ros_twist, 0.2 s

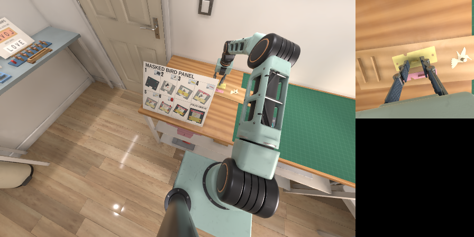R 703 104 858, 13 0 -99, 4 -100 0, 37. Base. Head 20 62. Camera -19 157 1515, 44 16 -88, 34 -94 0

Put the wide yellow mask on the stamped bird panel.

twist: {linear: {x: 0.003, y: -0.003, z: -0.017}, angular: {x: 0.00, y: 0.00, z: 0.00}}
gripper: {position: 0.037}
cmd_vel: {linear: {x: 0.000, y: 0.000}, angular: {z: 0.00}}
head: {pan: 0.00, tilt: 0.00}
